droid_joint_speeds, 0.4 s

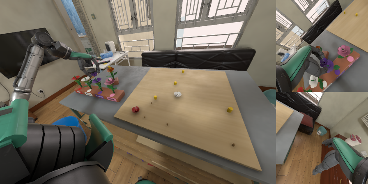R joints 123 73 -66 108 87 -98 34, 482 -323 1134, 0 0 -100, 100 0 0, 96, tips 15 -12 123, 21 106 124, 4 106 125, -13 107 122, -28 104 102. L joints 135 123 -81 106 91 -90 -12, 303 600 1015, 4 0 -100, -99 -10 -4, 33, tips 16 -22 124, 24 -71 126, 6 -70 125, -10 -41 62, -21 -40 56. Torso joints 164. Base. Head 45 30. Camera 165 64 1216, 49 61 -62, 69 -71 -16

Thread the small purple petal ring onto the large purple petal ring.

[0.00, 0.00, 0.00, 0.00, 0.00, 0.00, 0.00, 0.00, 0.000, 0.000, 0.000, 0.000, 0.000, 0.000, 0.000, 0.000, 0.000, 0.000, 0.000, 0.000, 0.000, 0.000, 0.000, -0.01, 0.02, 0.00, -0.02, 0.00, -0.01, -0.04, 0.81, 0.000, 0.000, 0.000, 0.000, 0.000, 0.000, 0.000, 0.000, 0.000, 0.000, 0.000, 0.000, 0.000, 0.000, 0.000, 0.000, 0.000, 0.000, 0.000, 0.00, 0.00]
